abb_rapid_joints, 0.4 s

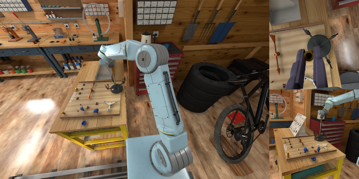R joints -12 37 29 79 -68 55 -131, 672 280 298, 59 -2 -81, -2 -100 1, 14. Torso joints 581. Base. Camera 19 175 708, 67 -8 -74, -11 -99 0
MoveAbsJ [-12.2,37.1,29.5,78.9,-67.7,55.0,-131.2], vmax, fine, tool0;
g_MoveTo 14.1;
Set_torso [581.5];
Set_base [0.0,0.0,0.0];

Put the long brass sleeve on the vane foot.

MoveAbsJ [-12.3,37.6,29.1,79.8,-68.3,53.6,-129.6], vmax, fine, tool0;
g_MoveTo 0.0;
Set_base [0.0,0.2,0.0];
